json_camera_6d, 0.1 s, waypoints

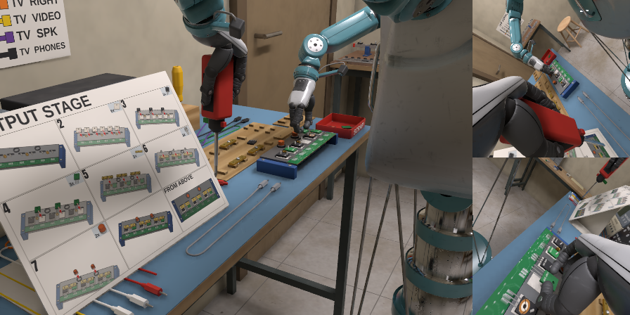R 171 -64 1211, 7 94 33, -54 32 -78, 7, tips 18 31 107, 18 61 108, 7 45 64. L -23 -108 819, -14 88 45, -51 33 -80, 35, tips 3 -13 123, 22 -62 125, 3 -66 126. Base. Camera 453, -1 -93 -37
{"right": {"position": [0.171, -0.064, 1.211], "rotation": [0.842, 0.123, -0.526, -0.535, 0.318, -0.782], "gripper": 0.007, "thumb": [0.018, 0.031, 0.107], "index": [0.018, 0.061, 0.108], "middle": [0.007, 0.045, 0.064]}, "left": {"position": [-0.023, -0.108, 0.819], "rotation": [0.850, 0.338, -0.405, -0.509, 0.327, -0.796], "gripper": 0.035, "thumb": [0.003, -0.013, 0.123], "index": [0.022, -0.062, 0.125], "middle": [0.003, -0.066, 0.126]}, "base": [0.000, 0.000, 0.000]}

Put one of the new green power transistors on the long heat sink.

{"right": {"position": [0.174, -0.058, 1.210], "rotation": [0.853, 0.105, -0.511, -0.515, 0.321, -0.794], "gripper": 0.000, "thumb": [0.018, 0.039, 0.103], "index": [0.019, 0.054, 0.104], "middle": [0.007, 0.045, 0.063]}, "left": {"position": [-0.023, -0.109, 0.819], "rotation": [0.856, 0.338, -0.391, -0.497, 0.332, -0.802], "gripper": 0.020, "thumb": [0.007, -0.038, 0.119], "index": [0.021, -0.049, 0.120], "middle": [0.003, -0.057, 0.122]}, "base": [0.000, 0.000, 0.000]}
